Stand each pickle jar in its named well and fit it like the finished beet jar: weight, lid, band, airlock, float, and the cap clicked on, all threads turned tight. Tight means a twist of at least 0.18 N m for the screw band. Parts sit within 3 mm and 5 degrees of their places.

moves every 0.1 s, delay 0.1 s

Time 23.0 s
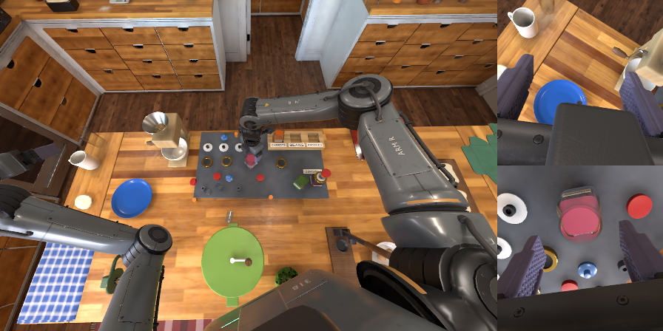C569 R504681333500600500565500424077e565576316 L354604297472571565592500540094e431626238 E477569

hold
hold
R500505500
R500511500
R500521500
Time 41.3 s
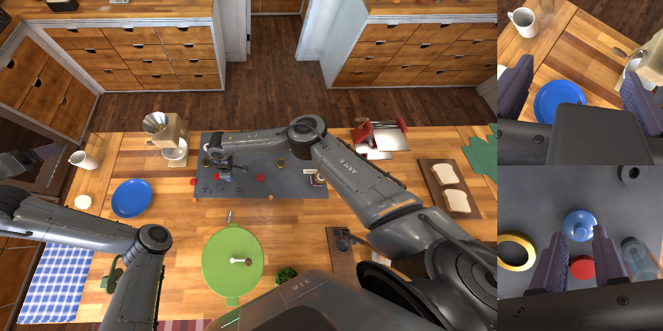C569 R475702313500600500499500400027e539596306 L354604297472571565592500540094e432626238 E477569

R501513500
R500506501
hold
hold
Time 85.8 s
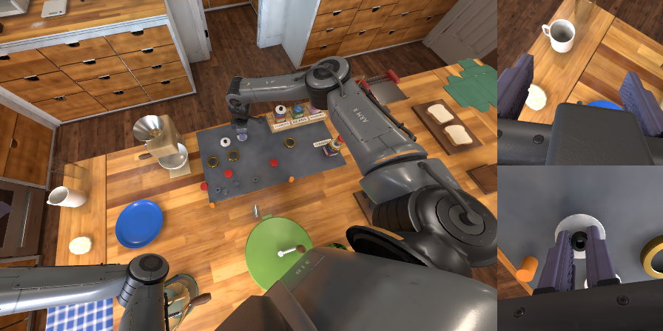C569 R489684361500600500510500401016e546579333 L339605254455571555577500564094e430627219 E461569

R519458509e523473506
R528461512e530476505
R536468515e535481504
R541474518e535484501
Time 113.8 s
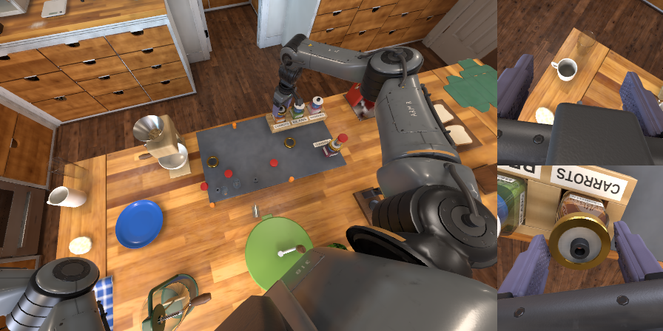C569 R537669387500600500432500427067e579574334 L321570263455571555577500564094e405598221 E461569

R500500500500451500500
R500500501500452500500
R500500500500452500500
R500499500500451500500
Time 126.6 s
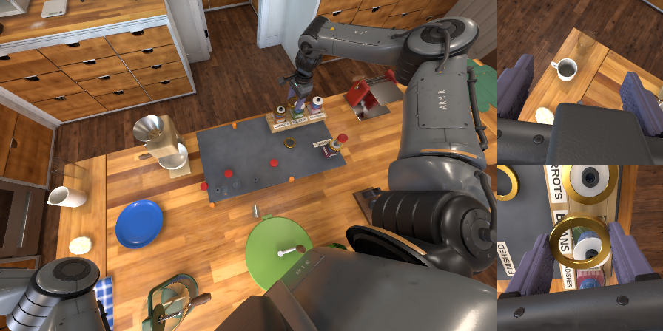C569 R552656389500600500457500590057e589559332 L321570263455570555577500564094e405598221 E461569

R515508509500496500500
R505506504
hold
hold
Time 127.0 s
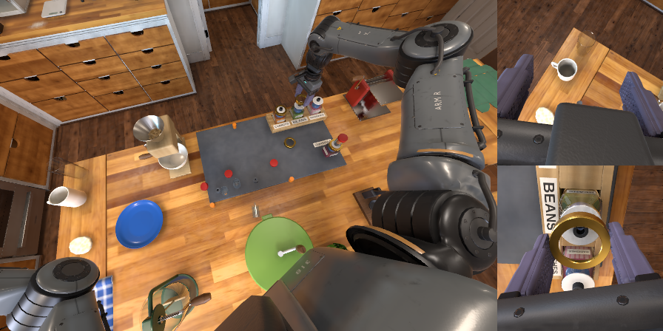C569 R561659394500600500451500587057e589561332 L321570263455570555577500564094e405598221 E461569

hold
R500507500
R500514500
R499516499
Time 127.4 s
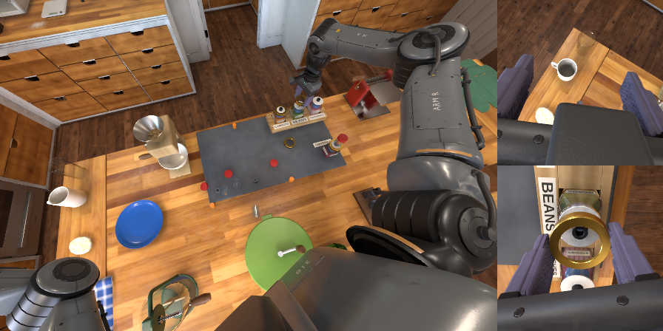C569 R561661394500600500451500587057e589562332 L321570263455570555577500564094e405598221 E461569

R499515500
R500513500
R500511500500501500500
R500506500500509500500
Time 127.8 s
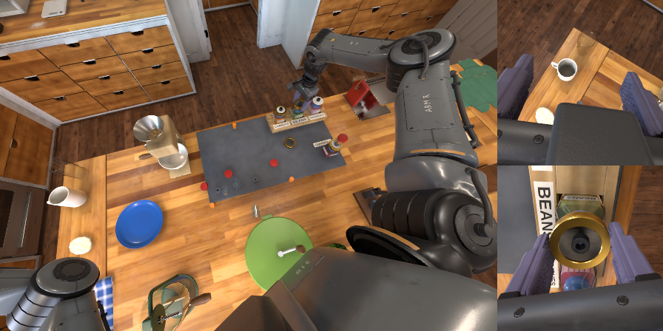C569 R561667394500600500451500587058e587565333 L321570263455571555577500564094e405598221 E461569

R500503500500520500500
R500503500500530500500
R500503500501538500500
R500503500501545500500
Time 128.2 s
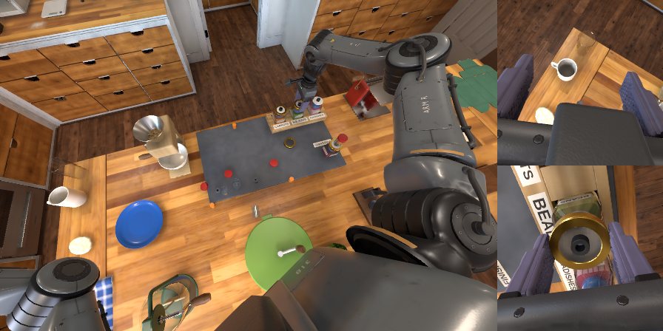C569 R560668394500600500484500599057e587566333 L321570263455570555577500564094e405598221 E461569

R500503500500550500500
R500503500500552500500
R500503500500552500500
R500502500500552500500
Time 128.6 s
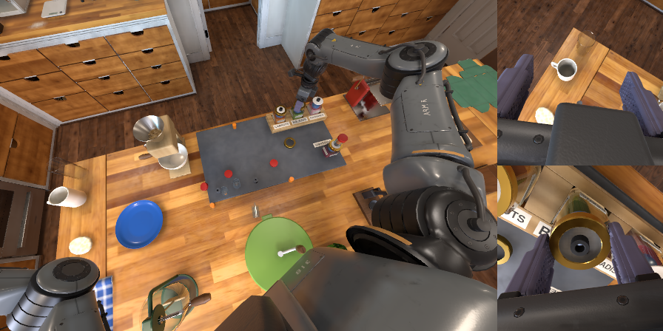C569 R560668394500600500557500582057e588570332 L321570263455570555577500564094e405598221 E461569

R500502500500552500500
R500502500500553500500
R500502500500552500500
R500502500500552500500
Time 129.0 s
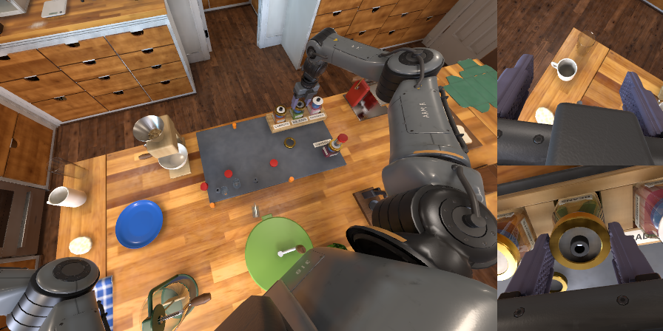C569 R560668394500600500599500517057e589573332 L321570263455571555577500564094e405598221 E461569

R500502500500553500500
R500502500500553500500e501503498
R500502500501552500500
R500502500500552500500
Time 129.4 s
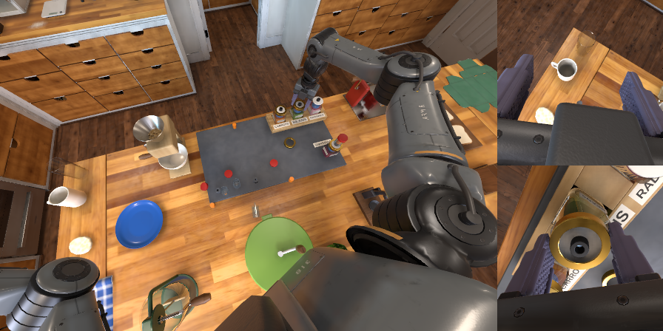C569 R561668394500600500581500441057e589575332 L321570263455570555577500564094e405598221 E461569

R500502500500552500500
R500502500500552500500
R500502500500553500500
R500502500500553500500
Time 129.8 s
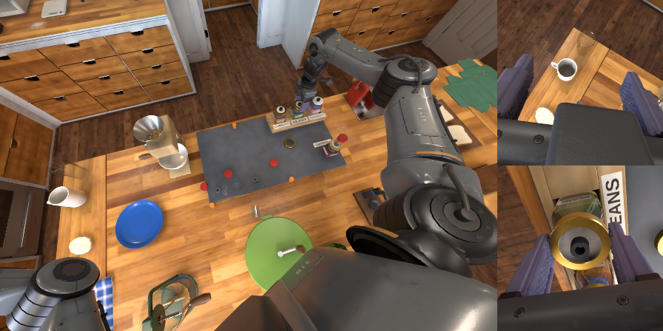C569 R561668394500600500515500401057e589577331 L321570263455571555577500564094e405598221 E461569

R500502500500552500500e500501500
R500502500500552500500
R500501500500553500500e500498500
R500501500500553500500
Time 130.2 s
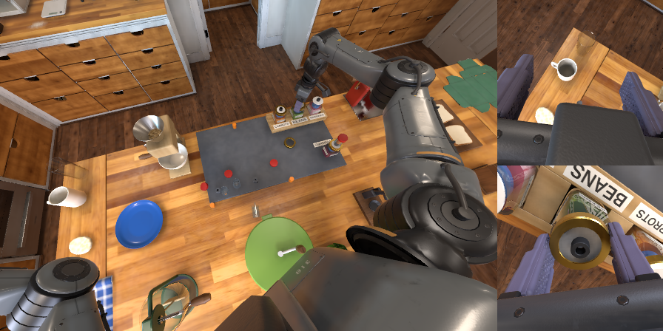C569 R561668394500600500440500420057e589578331 L321570263455571555577500564094e405598221 E461569

R500501500500552500500e500500500
R500501500500551500500
R500501500500551500500e500500500
R500501500500547500500
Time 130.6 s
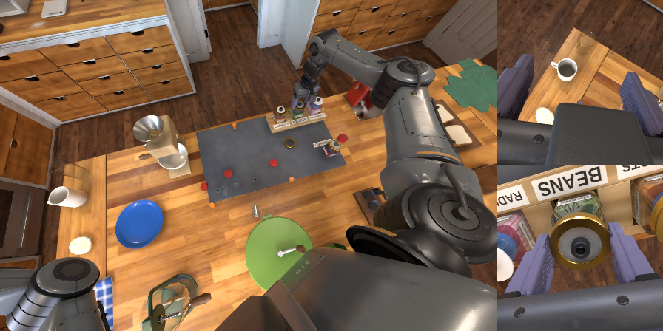C569 R561669394500600500401500488057e589579331 L321570263455570555577500564094e405598221 E461569

R500501500500541500500e500500500
R500501500500533500500
R500501500500525500500
R500501500500514500500
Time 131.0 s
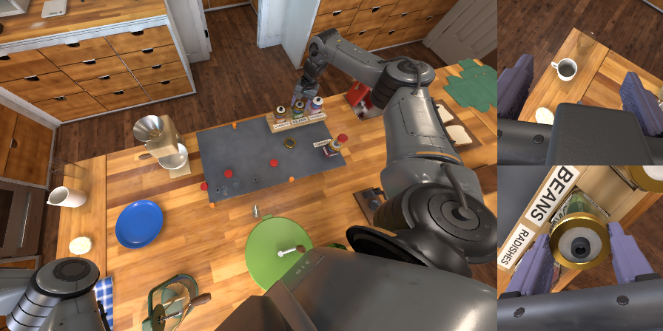C569 R560669394500600500410500544057e589579331 L321570263455571555577500564094e405598221 E461569

hold
hold
R500501500500499500510
hold
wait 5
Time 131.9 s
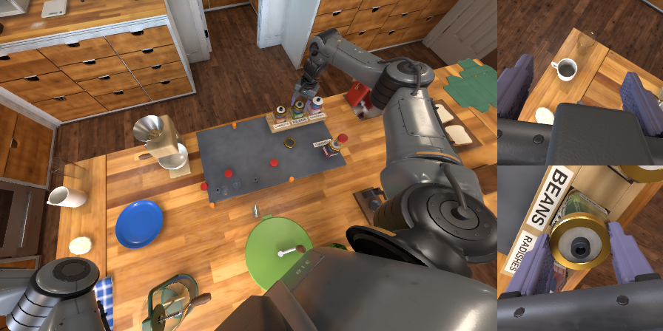C569 R560669394500600500414500551057e589579331 L321570263455570555577500564094e405598221 E461569

hold
hold
hold
R500500500500499500500
R500500500500493500500
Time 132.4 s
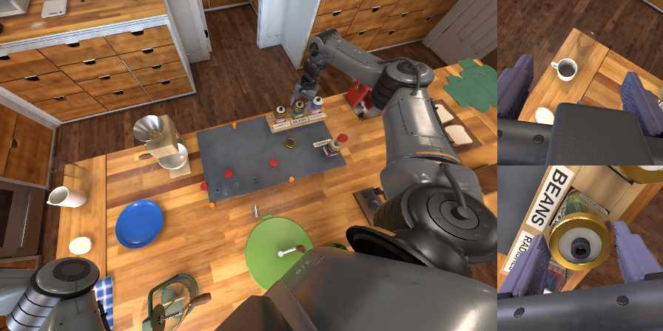C569 R561669394500600500414500550067e589579331 L321570263455571555577500564094e405598221 E461569

R500499500500485500500
R500499500500473500500
R500500500500462500500
R500500500500455500500
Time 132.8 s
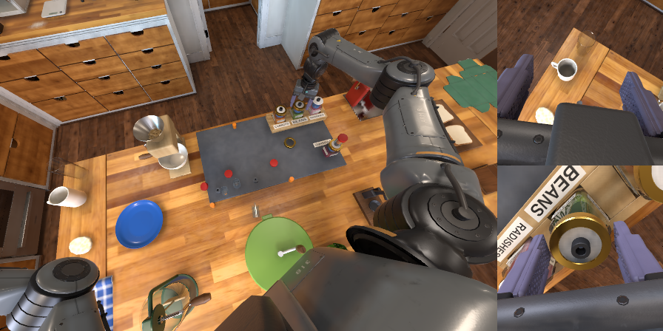C569 R561669394500600500402500521067e589579331 L321570263455570555577500564094e405598221 E461569

R500500500500452500500e500493500
R500500500500451500500
R500499500500450500500
R500500500500450500500
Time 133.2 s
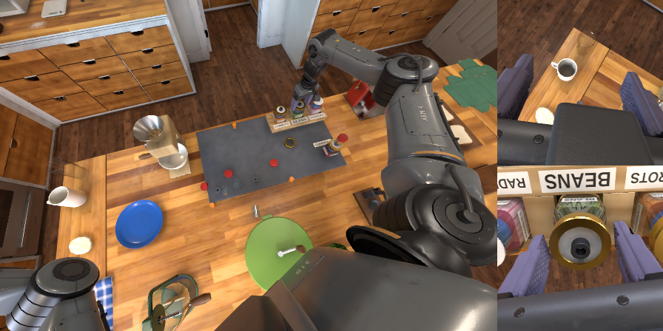C569 R561669394500600500414500449067e589576331 L321570263455571555577500564094e405598221 E461569

R500500500500451500500
R499500500500451500500
R500500500500451500500e499492500
R500500500500450500500
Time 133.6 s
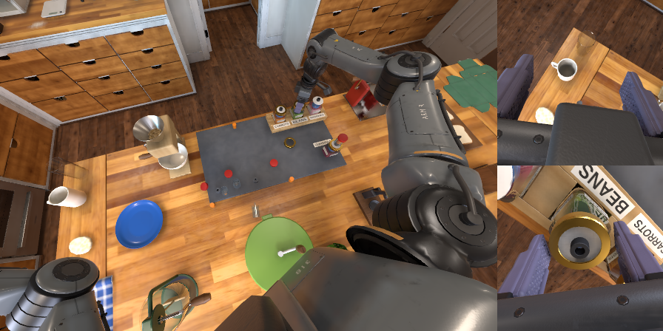C569 R561669394500600500482500402067e589573332 L321570263455571555577500564094e405598221 E461569

R500499500500450500500
R500500500500451500500
R500500500500452500500
R500499500500453500500
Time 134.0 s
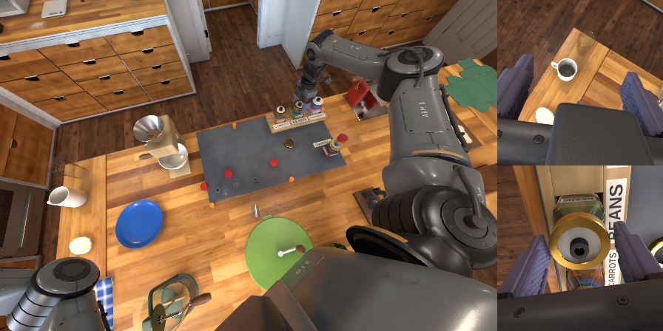C569 R560669394500600500547500412067e588572332 L321570263455571555577500564094e405598221 E461569

R500500500500457500500
R500500500500468500500
R500500500500480500485e499495499
R500500500500491500500
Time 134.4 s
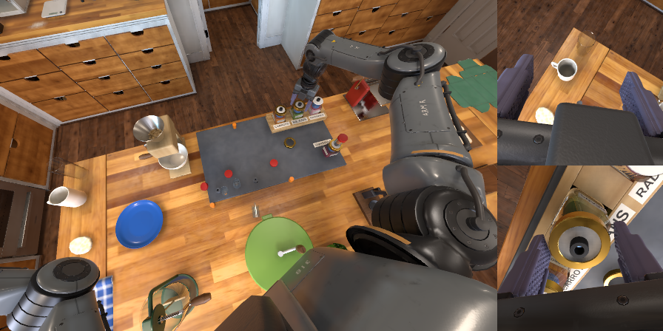C569 R560669394500600500587500451067e588570332 L321570263455570555577500564094e405598221 E461569

hold
R500500500500500500500
hold
hold
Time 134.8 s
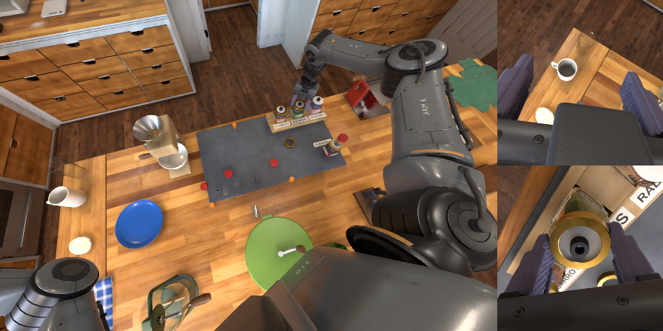C569 R560668394500600500589500455058e588569332 L321569263455571555577500564094e405598221 E461569

R500500500500501500500
R500500500500507500500
R500500500500515500500
R500500500500526500500
R500500500500536500500
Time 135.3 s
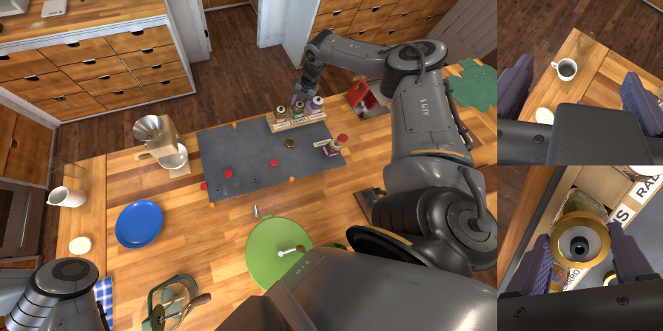C569 R560668394500600500584500445058e588569332 L321569263455571555577500564094e405598221 E461569

R500500500500543500500
R500500501500546500500
R500500500500547500500e501503499
R500500500500548500500
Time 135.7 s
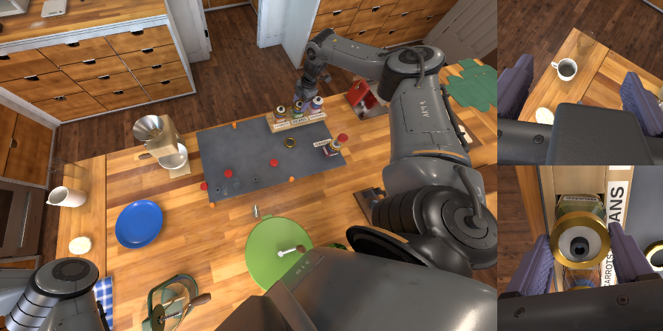C569 R561668394500600500535500406058e588572332 L321569263455571555577500564094e405598221 E461569

R500500500500548500500
R500500500500548500500
R500500500500548500500
R500500500500548500500
